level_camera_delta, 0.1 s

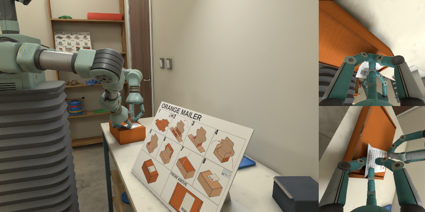R -187 355 1120, 13 69 71, 87 -43 26, 21, tips 0 -19 147, 15 9 146, -18 8 148. L -146 356 1207, -1 97 -26, 99 4 11, 0, tips 0 9 141, 6 1 141, -4 -1 143. Base. Camera 451, 0 23 97, 100 2 0

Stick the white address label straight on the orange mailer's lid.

R497501499502493498509t500500501i500500500m485493502 L494493504500498500526t500480489i472512478m528515476 B500500500
